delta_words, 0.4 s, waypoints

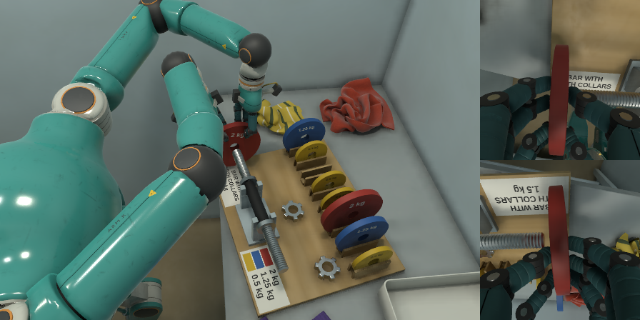R -53 673 675, 35 93 11, -30 0 95, 10, tips 0 -13 145, 12 13 146, -12 13 146. L 5 678 694, -9 100 -3, 30 0 -95, 10, tips 0 13 145, 12 -14 146, -12 -14 146. Base. Camera 826, -1 76 66, 100 1 0

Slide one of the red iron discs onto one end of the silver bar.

R right 20 up 1 near 67 tipaway 1 cw 2 tipleft 1 close 10t500529483i500475487m500474487 L right 20 near 67 tipaway 1 cw 2 tipleft 1 close 10t500469481i500524488m500524488 B500500500
